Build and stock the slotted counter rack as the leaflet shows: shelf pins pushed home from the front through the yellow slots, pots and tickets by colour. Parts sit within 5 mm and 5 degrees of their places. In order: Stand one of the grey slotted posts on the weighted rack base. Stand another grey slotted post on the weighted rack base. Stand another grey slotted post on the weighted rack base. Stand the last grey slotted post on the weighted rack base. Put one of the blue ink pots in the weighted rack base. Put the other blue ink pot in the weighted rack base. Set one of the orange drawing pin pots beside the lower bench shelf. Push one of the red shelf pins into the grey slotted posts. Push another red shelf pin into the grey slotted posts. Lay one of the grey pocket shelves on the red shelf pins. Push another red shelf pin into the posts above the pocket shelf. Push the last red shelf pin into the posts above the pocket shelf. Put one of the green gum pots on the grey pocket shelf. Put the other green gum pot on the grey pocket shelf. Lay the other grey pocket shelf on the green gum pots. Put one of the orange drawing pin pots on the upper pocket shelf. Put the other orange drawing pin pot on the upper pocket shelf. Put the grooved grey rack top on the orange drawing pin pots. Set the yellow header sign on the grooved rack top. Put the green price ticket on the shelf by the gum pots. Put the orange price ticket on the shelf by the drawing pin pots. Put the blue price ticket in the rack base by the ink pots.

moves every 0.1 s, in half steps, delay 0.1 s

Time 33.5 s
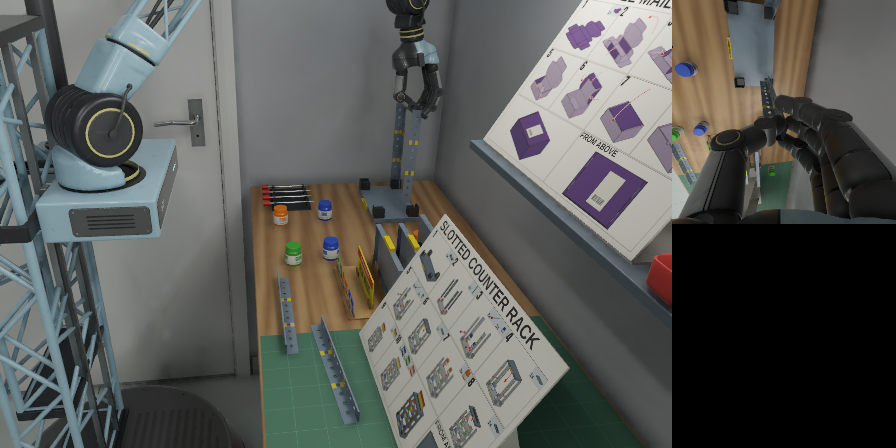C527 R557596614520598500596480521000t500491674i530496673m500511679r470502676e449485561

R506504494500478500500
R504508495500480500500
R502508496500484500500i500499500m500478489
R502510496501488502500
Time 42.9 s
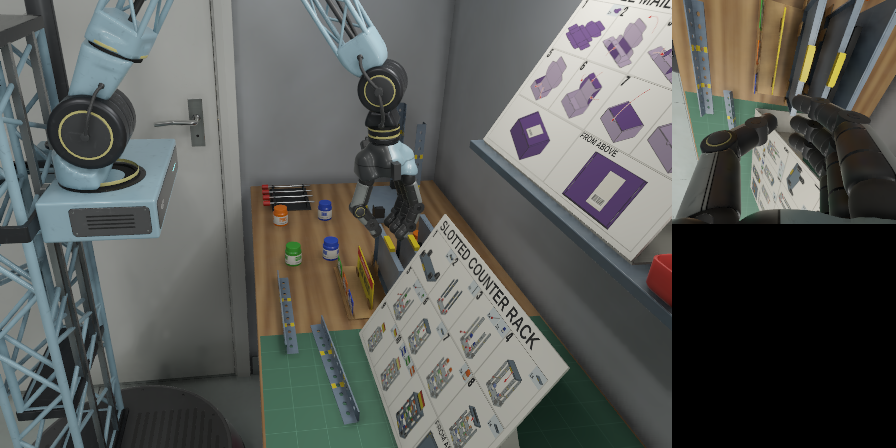C527 R528626495508600500595492530017t500479676i530519678m500519678r470519678e448468509

R471556365502502503500
R471556365502502503500
R475556367501504504500
R476556369
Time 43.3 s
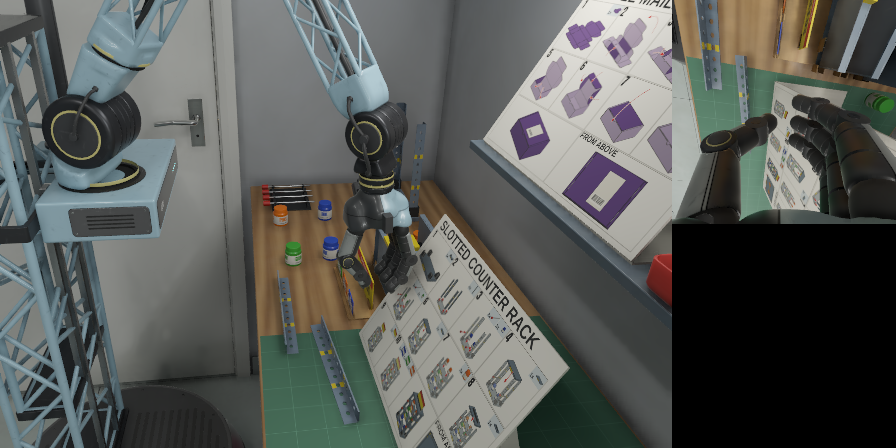C527 R522637467505600502596495529017t500479676i530519678m500519678r470519678e457474493

R475556370498502504500
R473556371498502504500
R477552380498502504500e532546430
R481546397497502502500
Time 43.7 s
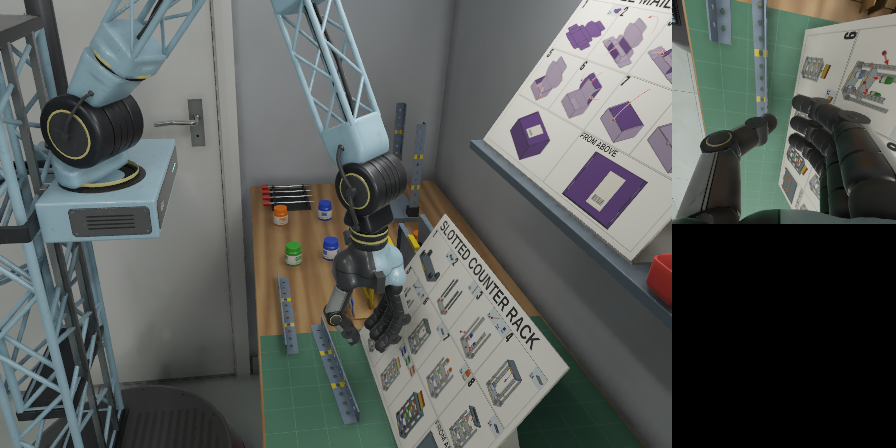C527 R517651437502600501596498527017t500479676i530519678m500519678r470519678e466485472

R486532425
R491520451498502501500
R496508476
hold
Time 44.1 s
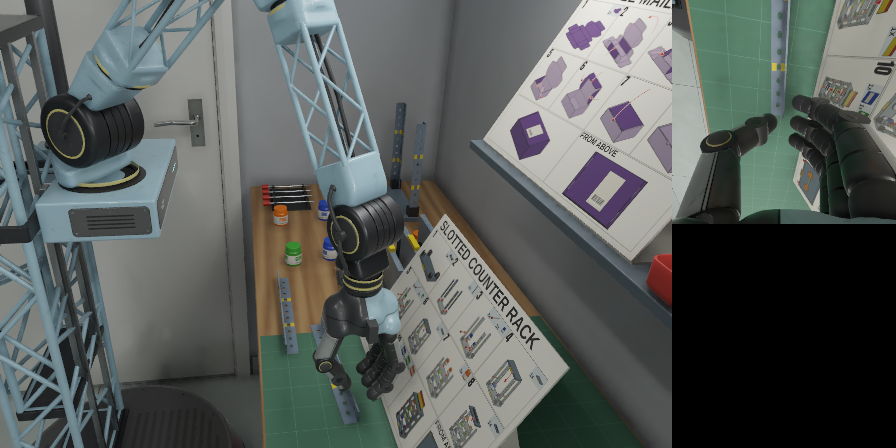C527 R514657423500600501597500526017t500479676i530519678m500519678r470519678e468490465

R498500501
R498500501
R500502500
R502510499
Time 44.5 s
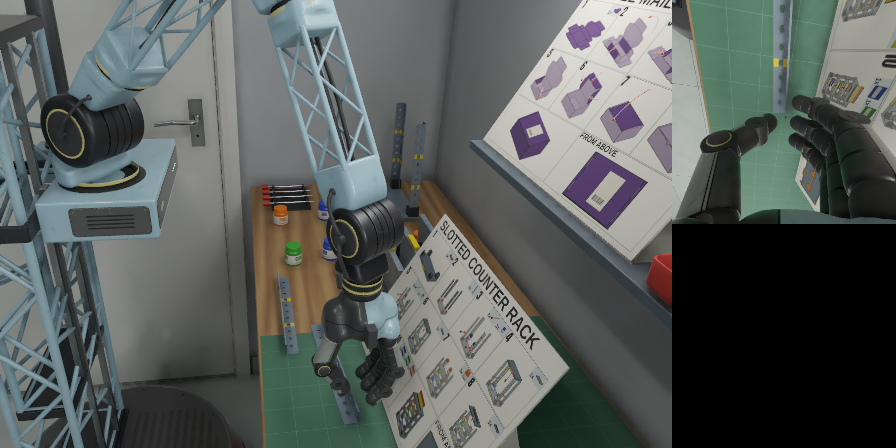C527 R514657423500600500597500525017t500479676i530519678m500519678r470519678e468490465

R503520498500498500500
R502534496
R502544496
R503544498
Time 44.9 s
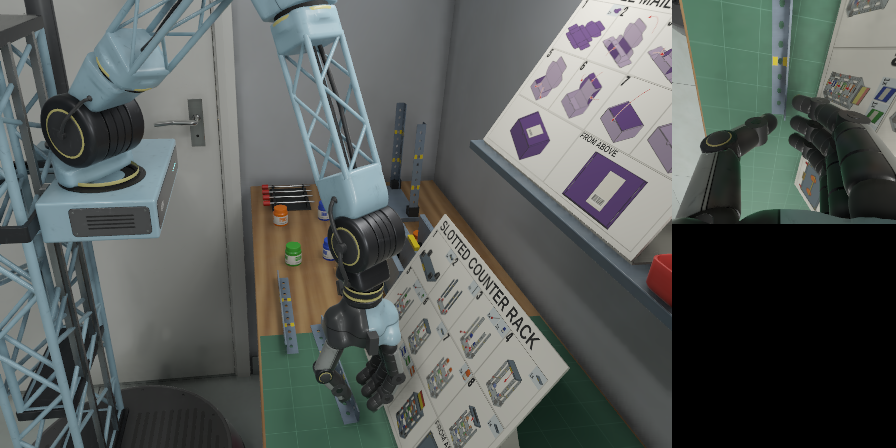C527 R514662422500600501596500526017t500479676i530519678m500519678r470519678e471494462

R503536498
R502524499
R500516500
R500508500
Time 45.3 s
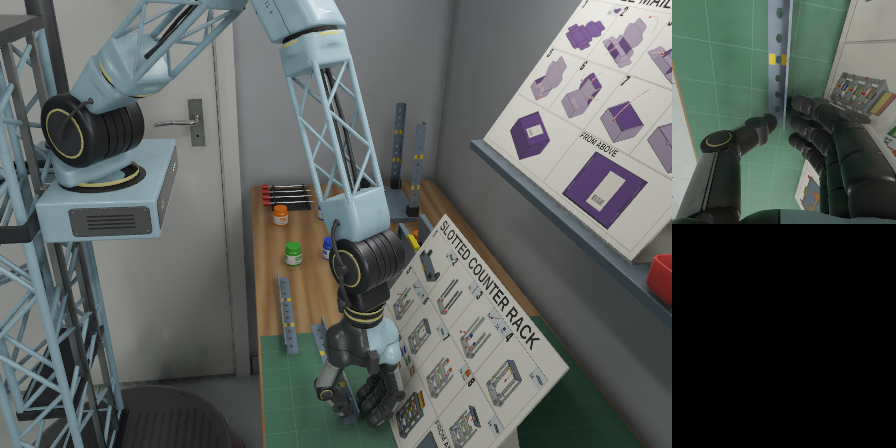C527 R515669422500600501596500526017t500479676i530519678m500519678r470519678e474498459

hold
hold
Rt500499500i500497500m500497500r500496500
Ri500495500m500495500r500495500
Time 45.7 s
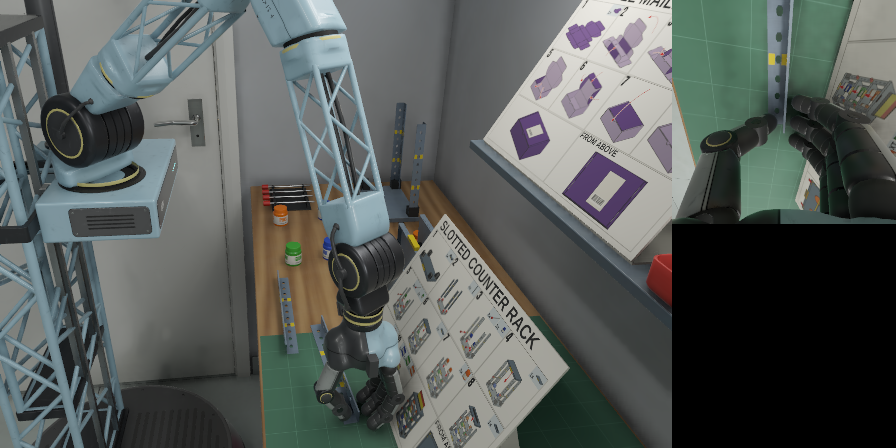C527 R515669422500600500596500526016t500479676i530518678m500518678r470518678e474498459

Rm500495500r500495500
Ri500495500m500495500r500495500
Ri500495500m500495500r500495500
Ri500495500m500495500r500495500
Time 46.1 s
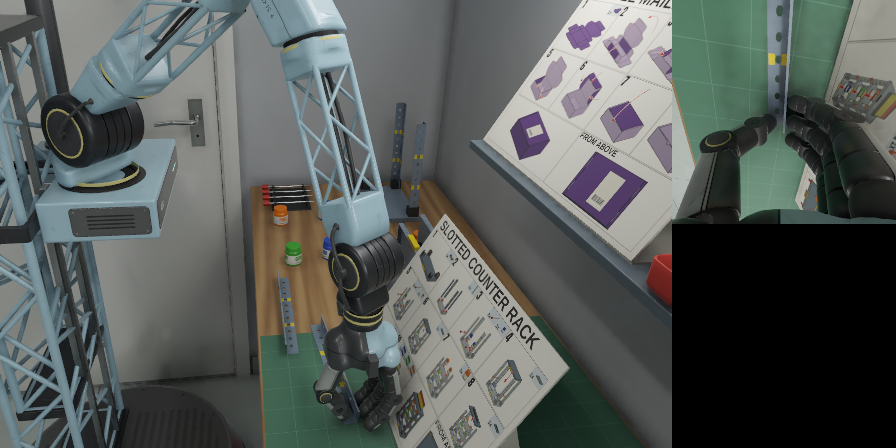C527 R515669422500600500596500526011t500478676i530512678m500512678r470512678e474498459

Ri500495500m500495500r500495500
Rt500502499i500500499m500499499r500499499
Rt500505499i500499499m500499499r500499499
Rt500507499i500498499m500498499r500498499
